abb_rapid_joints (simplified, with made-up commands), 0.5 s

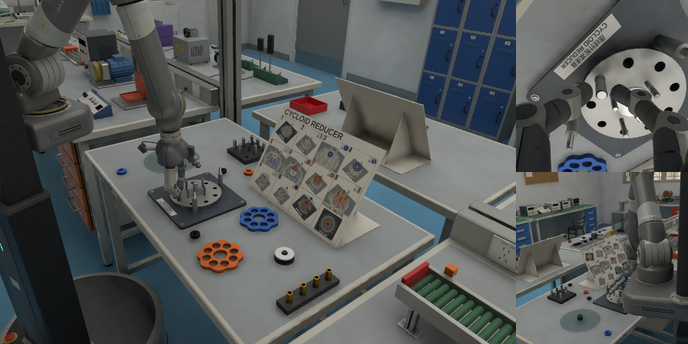R joints 69 33 5 134 3 14 -100, 240 -329 72, 7 2 -100, 90 43 7, 20, tips 0 -23 176, 30 124 158, 0 21 178, -30 124 158. Torso joints 833. Base. Camera -510 -1119 722, 73 48 -48, 56 -83 2
MoveAbsJ [68.5,33.0,4.6,134.0,2.6,14.5,-99.9], v10, fine, tool0;
g_MoveTo 20.2;
Set_thumb [0.0,-22.9,175.6];
Set_index [30.3,124.2,157.5];
Set_middle [0.0,20.6,178.0];
Set_ring [-30.3,124.2,157.5];
Set_torso [833.1];
Set_base [0.0,0.0,0.0];

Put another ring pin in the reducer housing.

MoveAbsJ [67.4,25.1,4.3,134.7,0.2,22.6,-100.3], v150, fine, tool0;
g_MoveTo 23.9;
Set_thumb [0.0,-24.9,175.6];
Set_index [30.3,124.5,157.3];
Set_middle [0.0,22.6,178.0];
Set_ring [-30.3,123.6,158.1];
